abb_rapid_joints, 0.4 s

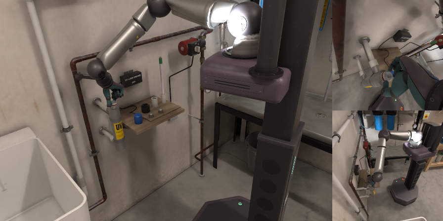R joints 1 82 47 71 86 -78 -44, 610 137 140, -3 0 -100, 42 -91 -2, 20, tips 16 22 107, 17 70 108, 6 45 65, -10 43 58, -21 41 52. Torso joints 857. Base. Camera -236 842 663, 54 -70 -47, -81 -58 -6
MoveAbsJ [1.2,82.1,46.9,71.4,86.2,-78.0,-43.9], vmax, fine, tool0;
g_MoveTo 20.1;
Set_thumb [16.2,22.3,107.1];
Set_index [17.1,70.0,107.8];
Set_middle [6.2,44.7,64.5];
Set_ring [-9.9,42.5,57.6];
Set_little [-21.4,40.8,52.3];
Set_torso [857.2];
Set_base [0.0,0.0,0.0];

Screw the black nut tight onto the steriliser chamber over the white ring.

MoveAbsJ [4.3,78.4,48.0,75.9,86.4,-76.7,-46.2], vmax, fine, tool0;
g_MoveTo 28.3;
Set_thumb [15.3,17.4,107.2];
Set_index [16.1,76.3,107.7];
Set_middle [6.2,44.2,72.1];
Set_ring [-9.9,40.5,61.1];
Set_little [-21.4,40.3,54.8];
